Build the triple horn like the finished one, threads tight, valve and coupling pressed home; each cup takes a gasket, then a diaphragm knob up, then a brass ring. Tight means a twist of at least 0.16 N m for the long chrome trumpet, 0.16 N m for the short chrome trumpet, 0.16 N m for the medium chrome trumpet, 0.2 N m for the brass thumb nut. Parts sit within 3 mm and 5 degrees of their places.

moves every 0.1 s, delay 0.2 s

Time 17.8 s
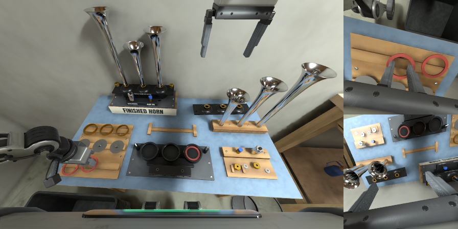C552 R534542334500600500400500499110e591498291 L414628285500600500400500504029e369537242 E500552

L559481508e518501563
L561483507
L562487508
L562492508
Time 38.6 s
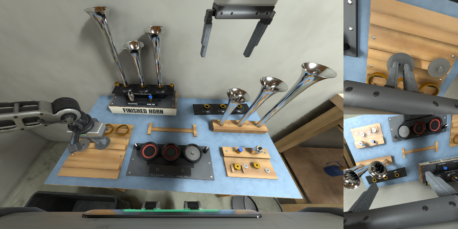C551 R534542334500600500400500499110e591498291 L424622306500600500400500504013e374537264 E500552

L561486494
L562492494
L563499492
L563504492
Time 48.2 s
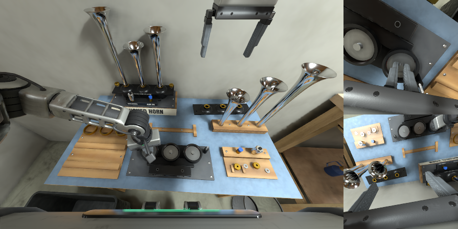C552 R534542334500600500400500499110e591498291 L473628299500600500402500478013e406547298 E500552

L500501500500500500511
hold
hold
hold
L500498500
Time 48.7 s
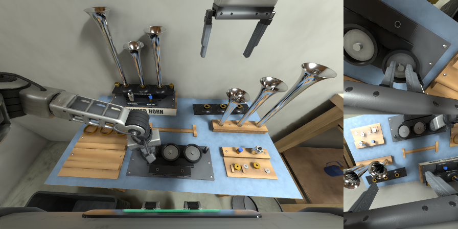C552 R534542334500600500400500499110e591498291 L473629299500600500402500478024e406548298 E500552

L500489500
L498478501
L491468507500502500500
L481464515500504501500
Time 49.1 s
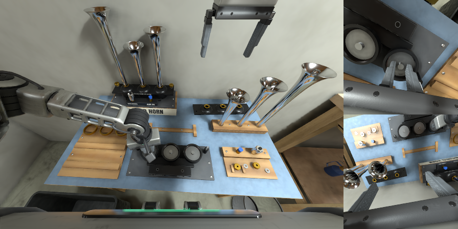C552 R534542334500600500400500499110e591498291 L473626299500600500402500478024e406547298 E500552

L468474524500506500500
L458489530500508500500
L453501534500509500500
L453507535500509500500
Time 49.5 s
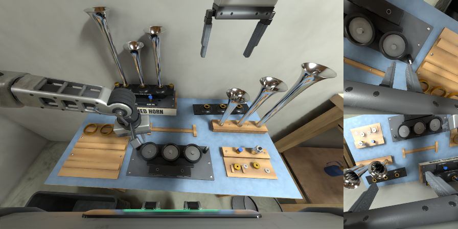C552 R534542334500600500400500499110e591498291 L463614307500600500401500485024e397538294 E500552

L455510534500509501500
L457511531500509501500
L466509524500507500500
L476507517500505500500
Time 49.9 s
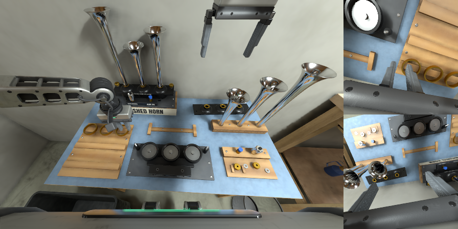C552 R534542334500600500400500499110e591498291 L444616321500600500400500498024e387536285 E500552

L488504509e499498499
hold
hold
hold
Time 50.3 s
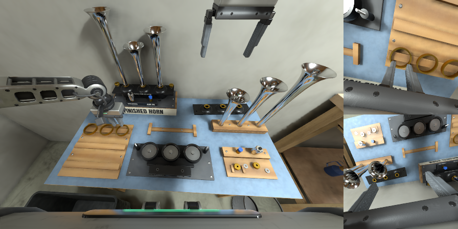C552 R534542334500600500400500499110e591498291 L435619327500600500400500504024e385537282 E500552

hold
hold
L500507500
L500515500
L500523499
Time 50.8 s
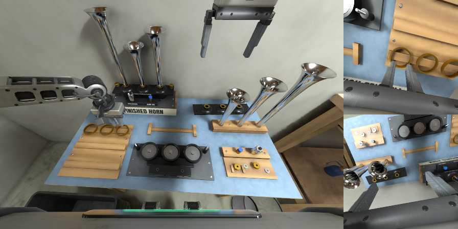C552 R534542334500600500400500499110e591498291 L435619327500600500400500504024e385537282 E500552

L500526499
L500523499
L500517500
L500509500
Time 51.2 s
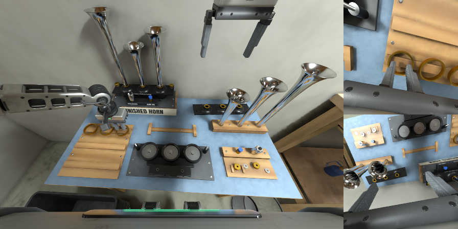C552 R534542334500600500400500499110e591498291 L435629327500600500400500504024e387540284 E500552

hold
hold
L501500500500501500514
hold
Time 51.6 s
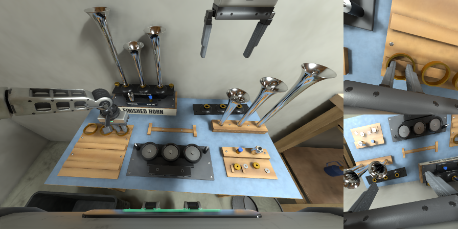C552 R534542334500600500400500499110e591498291 L435632327500600500400500503024e388543285 E500552

L500500500
hold
L500498500
L502490499
L506480498
L522477492
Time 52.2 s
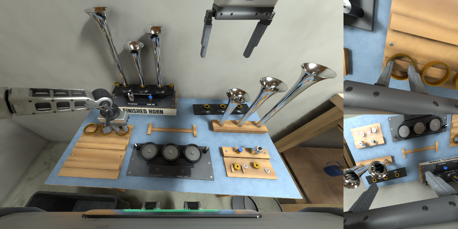C552 R534542334500600500400500499110e591498291 L435632327500600500400500504035e388542285 E500552

L540480486e512492514
L550482482
L552483482
L554485481
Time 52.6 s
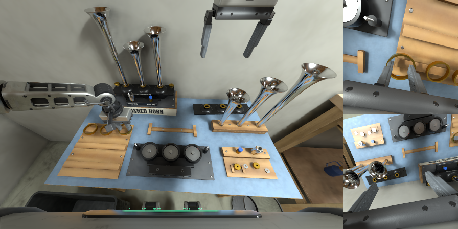C551 R534542334500600500400500499110e591498291 L444624324500600500400500504035e390539287 E500552

L555488480
L555492480
L556496481
L556499480e550504522
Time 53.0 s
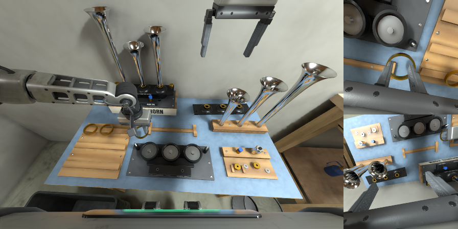C552 R534542334500600500400500499110e591498291 L467617316500600500400500504035e401539297 E500552

L556501480
L555504481
L555506481
L553507481
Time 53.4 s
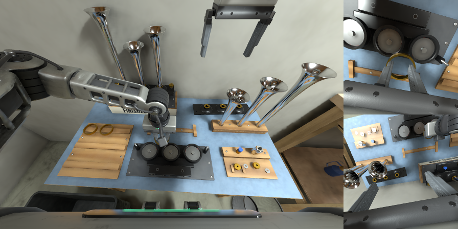C552 R534542334500600500400500499110e591498291 L491617307499600500400499504035e422541306 E500552

L550508482
L540507486
L528505490
L514503495
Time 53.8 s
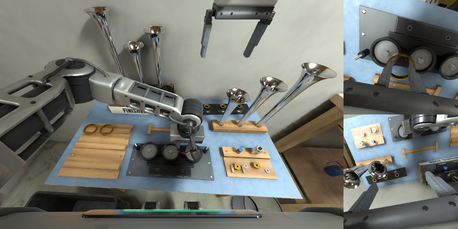C552 R534542334500600500400500499110e591498291 L513620300499600500400499504035e444546309 E500552

hold
L500500500
hold
L500501500
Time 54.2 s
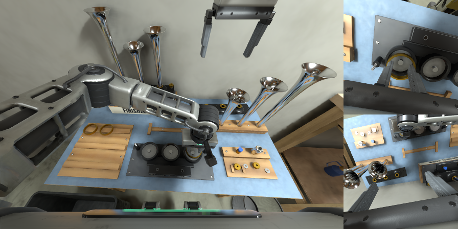C552 R534542334500600500400500499110e591498291 L521621297500600500400500504034e452548308 E500552

L500507500
L500514500
L500516501
L500514501
L500509500
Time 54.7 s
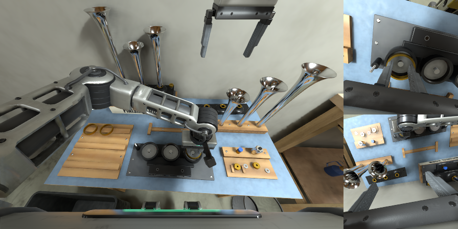C552 R534542334500600500400500499110e591498291 L521624297500600500400500504034e452550308 E500552

hold
hold
L500499500500500500490
hold
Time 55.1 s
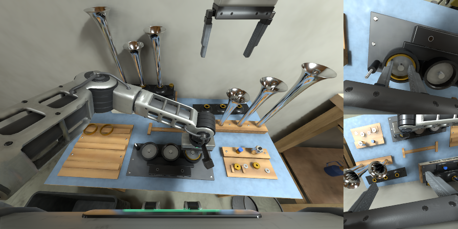C552 R534542334500600500400500499110e591498291 L521628297500600500400500504034e453552307 E500552

hold
hold
L499498500
L499489500
L496479501
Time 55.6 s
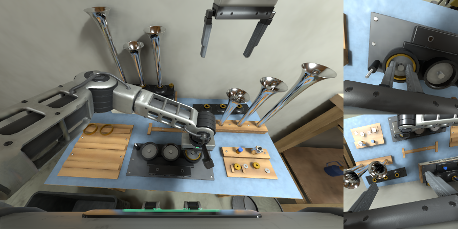C552 R534542334500600500400500499110e591498291 L521628297500600500400500504024e453552307 E500552

L478480507
L457486513
L444492517
L441495517
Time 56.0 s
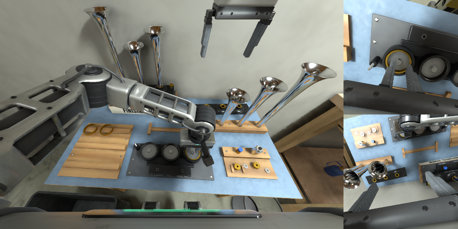C552 R534542334500600500400500499110e591498291 L517621298500600500400500504024e448547308 E500552

L440496517
L440497518
L440498518
L440499518
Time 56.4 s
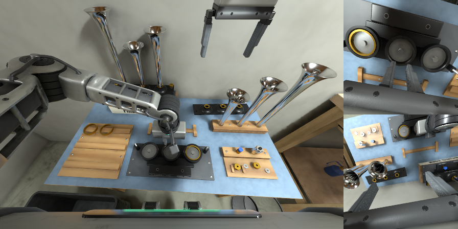C552 R534542334500600500400500499110e591498291 L493618305500600500400500504024e423542307 E500552

L440499518
L439500518
L440500518
L440501517
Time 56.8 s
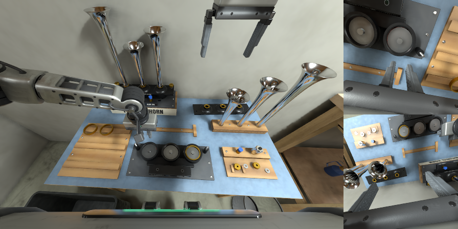C552 R534542334500600500400500499110e591498291 L467618313500600500400500504024e401539297 E500552

L440501518e470492469
L440501518
L442501518
L445502516
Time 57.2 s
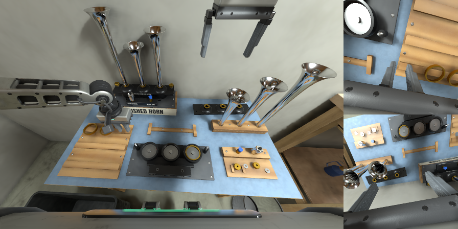C552 R534542334500600500400500499110e591498291 L441618320500600500400500504024e386536283 E500552

L456502513
L468501509
L483500505
hold
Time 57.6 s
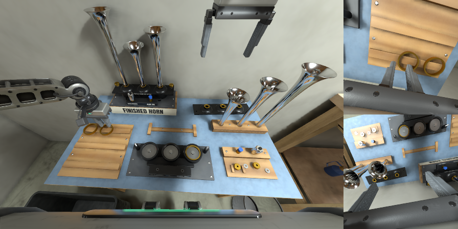C552 R534542334500600500400500499110e591498291 L419619326500600500400500504024e379535273 E500552

hold
hold
hold
L501507500
L501515501
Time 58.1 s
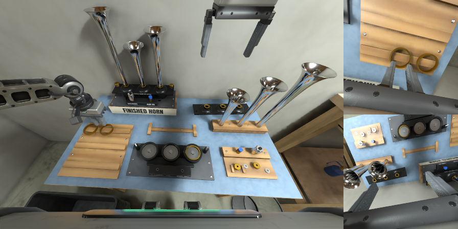C552 R534542334500600500400500499110e591498291 L414619327500600500400500504024e378536272 E500552

L500524500500499500500
L500527500
L500524500e505506507
L500517500
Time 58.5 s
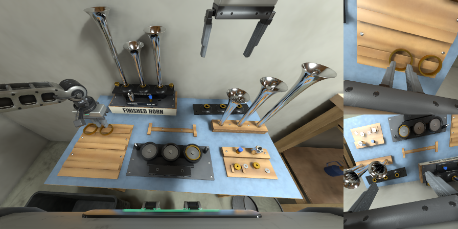C552 R534542334500600500400500499110e591498291 L415624328500600500400500504024e379538274 E500552

L500509500
hold
hold
hold
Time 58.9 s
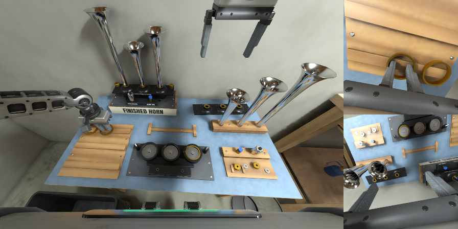C552 R534542334500600500400500499110e591498291 L415632328500600500400500503024e381540276 E500552

L500500500500500500514
hold
hold
hold
L502494499
